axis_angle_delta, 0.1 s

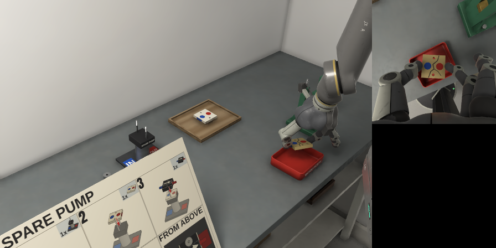R 280 -349 83, 18 -29 -94, -84 -54 0, 54, tips 0 -40 176, 30 100 173, 0 37 178, -30 107 171. Base. Camera 346 670 803, 22 -79 -57, -96 -29 3

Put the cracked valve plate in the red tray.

position: -0.1 0.2 -0.9; rotation: 0.83 0.53 -0.14 1.8; gripper: 3.9; thumb: 0.0 0.6 -0.1; index: 0.0 0.0 0.0; middle: 0.0 -0.7 -0.1; ring: 0.0 0.0 0.0
base: 0.0 0.0 0.0
